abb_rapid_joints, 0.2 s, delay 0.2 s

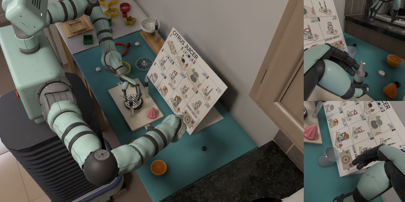R joints -12 106 -1 113 132 -40 -25, 392 -398 992, 0 1 -100, 76 65 0, 65, tips 12 0 104, 17 78 106, 4 78 105. L joints 78 32 -95 112 12 -25 144, 322 -146 942, -44 -68 -59, -84 54 0, 28, tips 13 -19 105, 18 -60 105, 3 -59 105. Torso joints 282. Base. Camera 33 -878 1999, 28 52 -81, 88 -48 -1
T_ROB_R: MoveAbsJ [-12.0,106.0,-1.0,112.7,131.8,-40.2,-25.4], vmax, fine, tool0;
T_ROB_R: g_MoveTo 65.4;
T_ROB_R: Set_thumb [12.5,0.1,104.2];
T_ROB_R: Set_index [17.3,78.0,105.5];
T_ROB_R: Set_middle [3.7,78.2,105.1];
T_ROB_L: MoveAbsJ [78.2,31.7,-95.3,112.2,12.3,-24.5,143.6], vmax, fine, tool0;
T_ROB_L: g_MoveTo 27.7;
T_ROB_L: Set_thumb [13.0,-19.2,104.6];
T_ROB_L: Set_index [17.8,-59.7,105.4];
T_ROB_L: Set_middle [3.1,-59.2,105.5];
Set_torso [282.2];
Set_base [0.0,0.0,0.0];

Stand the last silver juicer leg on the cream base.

T_ROB_R: MoveAbsJ [-13.8,106.5,0.8,112.7,132.3,-39.9,-25.8], vmax, fine, tool0;
T_ROB_R: g_MoveTo 65.2;
T_ROB_R: Set_thumb [12.6,-0.2,104.1];
T_ROB_R: Set_middle [3.9,78.9,105.8];
T_ROB_L: MoveAbsJ [90.6,26.9,-98.1,119.1,33.1,-52.7,149.0], vmax, fine, tool0;
T_ROB_L: g_MoveTo 28.1;
T_ROB_L: Set_thumb [13.0,-19.3,104.6];
T_ROB_L: Set_index [17.9,-60.4,105.3];
T_ROB_L: Set_middle [3.1,-59.4,105.5];
Set_torso [281.0];
Set_base [0.0,-0.1,0.0];
